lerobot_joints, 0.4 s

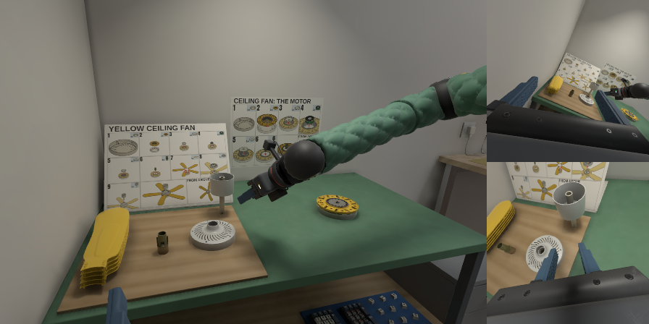R joints 73 55 -99 125 17 -68 -91, 723 -201 119, 75 2 -66, 2 -100 0, 40. L joints -23 -4 21 144 -109 48 -40, 508 285 213, 91 -41 8, -42 -89 20, 110. Torso joints 757. Base. Camera 277 292 416, 66 -69 -29, -72 -69 3
{"right_j1.pos": 72.9, "right_j2.pos": 55.3, "right_j3.pos": -99.5, "right_j4.pos": 125.3, "right_j5.pos": 17.1, "right_j6.pos": -67.7, "right_j7.pos": -91.0, "right_grip.pos": 37, "left_j1.pos": -23.0, "left_j2.pos": -3.5, "left_j3.pos": 21.0, "left_j4.pos": 143.8, "left_j5.pos": -109.4, "left_j6.pos": 47.6, "left_j7.pos": -40.3, "left_grip.pos": 100, "t1.pos": 756.8, "forward.pos": 0.0, "left.pos": 0.0, "turn_left.pos": 0.0}

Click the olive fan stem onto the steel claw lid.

{"right_j1.pos": 73.8, "right_j2.pos": 46.7, "right_j3.pos": -99.3, "right_j4.pos": 120.2, "right_j5.pos": 18.2, "right_j6.pos": -61.7, "right_j7.pos": -97.3, "right_grip.pos": 37, "left_j1.pos": -23.1, "left_j2.pos": -3.5, "left_j3.pos": 21.0, "left_j4.pos": 143.8, "left_j5.pos": -109.3, "left_j6.pos": 47.6, "left_j7.pos": -40.3, "left_grip.pos": 100, "t1.pos": 756.8, "forward.pos": 0.0, "left.pos": 0.1, "turn_left.pos": 0.0}
